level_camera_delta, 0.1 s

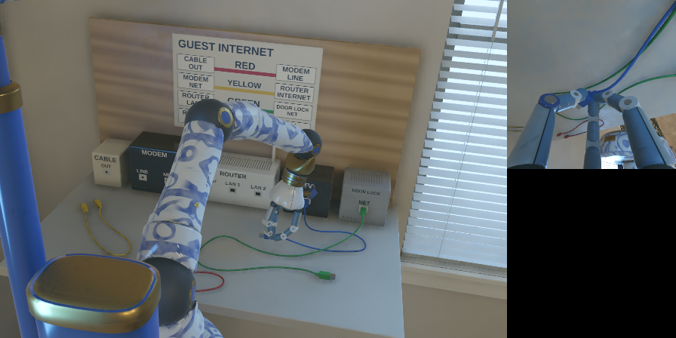R 87 795 1148, -26 96 -14, 16 -10 -98, 7, tips 0 -15 147, 7 7 144, -5 7 143. Base. Camera 848, 2 47 88, 100 -4 0

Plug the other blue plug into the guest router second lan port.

R500487500500500500497t500521489i482486486m515487488 B500500500
